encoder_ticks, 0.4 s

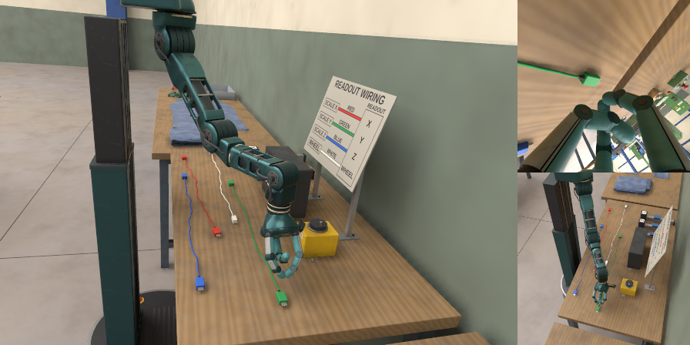R joints 60 41 50 0 -91 28, 340 -537 70, 2 -64 -77, 3 -77 64, 12, tips 0 29 107, 6 3 149, -6 3 149. Torso joints 784. Base. Camera 70 -1224 620, 24 90 -37, 97 -22 9
2729,2514,2614,2047,1015,2370,12,0,29,107,6,3,149,-6,3,149,784,0,0,2048

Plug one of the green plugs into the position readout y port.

2729,2514,2615,2047,1014,2370,38,0,29,106,23,13,152,-24,13,152,784,0,0,2048
